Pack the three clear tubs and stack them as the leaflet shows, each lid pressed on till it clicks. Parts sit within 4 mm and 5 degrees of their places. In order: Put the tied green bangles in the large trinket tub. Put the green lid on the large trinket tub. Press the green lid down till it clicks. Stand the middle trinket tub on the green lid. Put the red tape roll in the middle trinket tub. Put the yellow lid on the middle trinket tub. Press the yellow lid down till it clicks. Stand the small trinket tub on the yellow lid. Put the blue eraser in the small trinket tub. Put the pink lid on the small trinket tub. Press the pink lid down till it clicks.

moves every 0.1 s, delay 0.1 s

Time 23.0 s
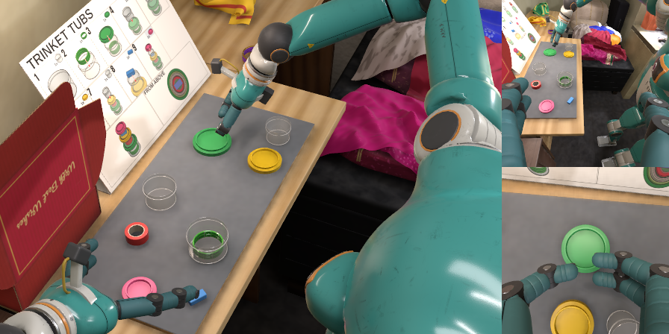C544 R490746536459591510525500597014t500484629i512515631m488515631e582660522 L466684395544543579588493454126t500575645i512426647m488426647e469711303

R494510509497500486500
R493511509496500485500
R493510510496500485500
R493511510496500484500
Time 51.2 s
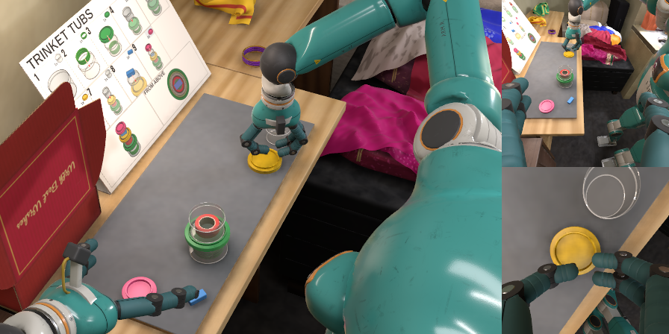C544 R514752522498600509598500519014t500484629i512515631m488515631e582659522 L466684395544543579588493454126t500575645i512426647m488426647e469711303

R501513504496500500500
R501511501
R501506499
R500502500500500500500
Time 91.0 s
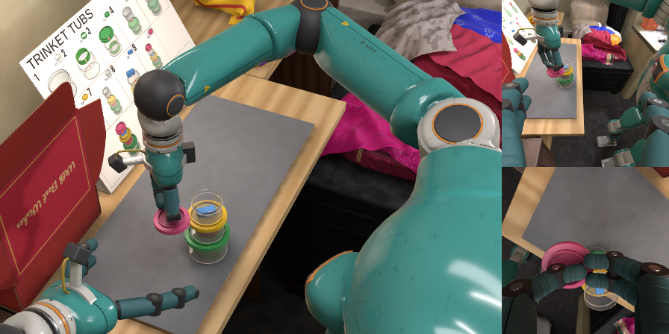C544 R472723459499600500475500597000t500492629i512507630m488507629e528667509 L466684395544543579588493454126t500575645i512426647m488426647e469711303

R534495527
R529501523e535491514
R520505516
R511505509
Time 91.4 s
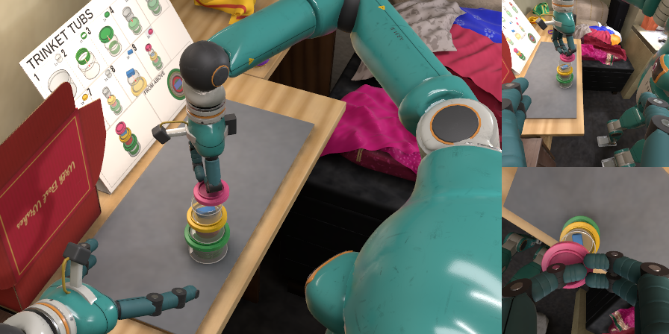C544 R486721471500600500475500597000t500492629i512507630m488507629e545663517 L466684395544543579588493454126t500575645i512426647m488426647e469711303

R505504504
hold
R500500500
hold
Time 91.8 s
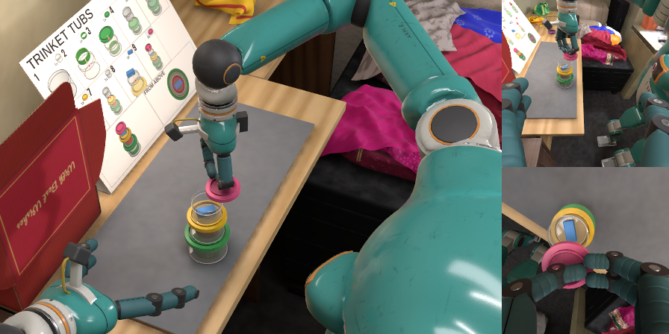C544 R490722474500600500475500597000t500492629i512507630m488507629e549662519 L466684395544543579588493454126t500575645i512426647m488426647e469711303

hold
R497501499
R493502498500500501500
R489503497500500502500
R486504496500500503500
R488504497500500503500
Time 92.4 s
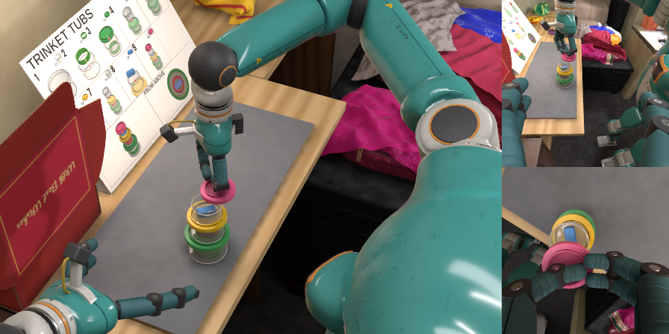C544 R487723473499600500475500597000t500492629i512507630m488507629e547663518 L466684395544543579588493454126t500575645i512426647m488426647e469711303

R492503498
R496504499
R499506499
R500507500
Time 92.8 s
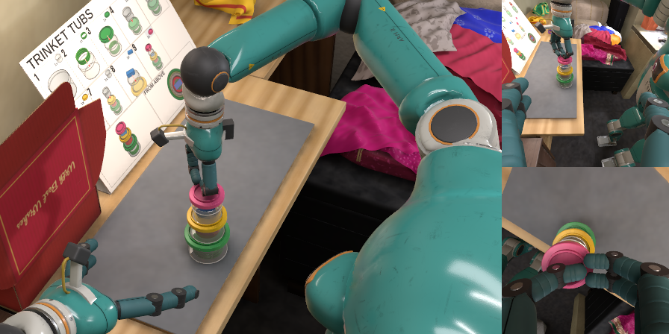C544 R483724472496600500475499597000t500492629i512507630m488507629e544665517 L466684395544543579588493454126t500575645i512426647m488426647e469711303

R500507500t500503498
Rt500501500i500499500
Rt500499500i500501500m500501500
Rt500498500i500502500m500503500
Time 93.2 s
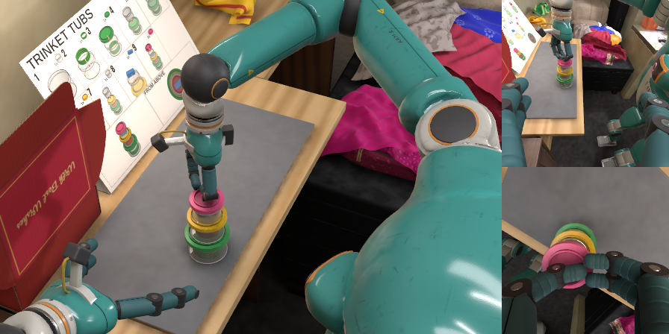C544 R483727472496600500475499597000t500492629i512506630m488507629e544666517 L466684395544543579588493454126t500575645i512426647m488426647e469711303

Rt500496500i500504500m500504500
Rt500496500i500504500m500503501
Rt500497500i500504500m500502501
Rt500498500m500502501
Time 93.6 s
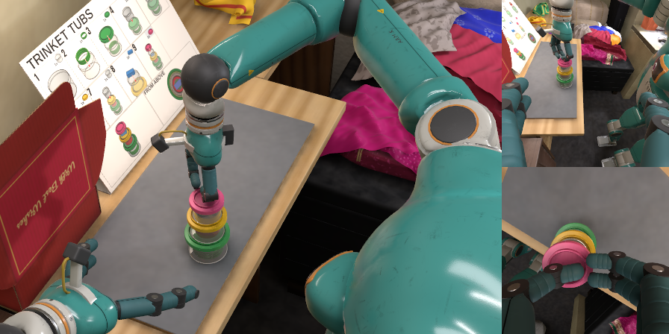C544 R483727472496600500475499597004t500489629i512510630m488510629e544666517 L466684395544543579588493454126t500575645i512426647m488426647e469711303

hold
hold
hold
R501495499
R501491496t500504501i500496501m500496501
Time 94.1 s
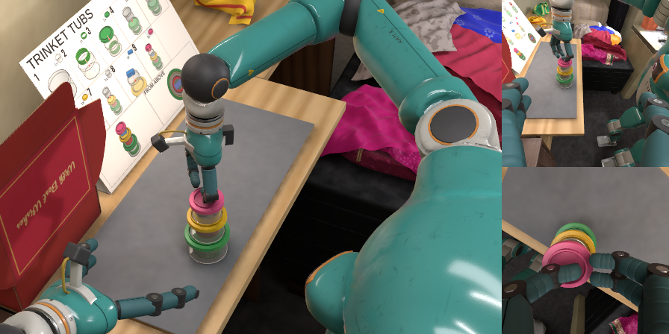C544 R483727472496600500475499597008t500487629i512512630m488512630e544666517 L466684395544543579588493454126t500575645i512426647m488426647e469711303

R503493490500500498500t500505501
R504499485500500496500t500505500i500495500m500495500
R503506489t500505500i500495500m500495500
R501510495t500501499i500498499m500498499
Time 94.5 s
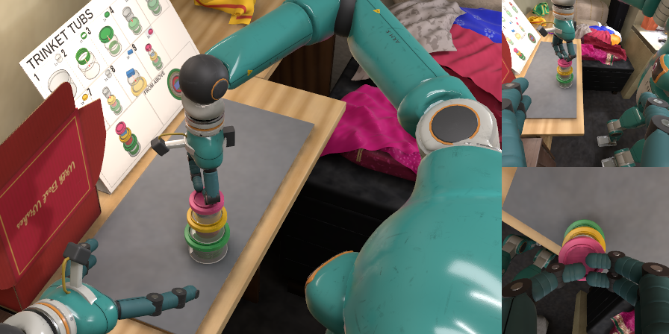C544 R484725467499600500475500597000t500492630i512508631m488507631e542665516 L466684395544543579588493454126t500575645i512426647m488426647e469711303

R500510499t500502498i500497498m500497498
R500508500t500504497i500496498m500496498
R500509501
R500510501
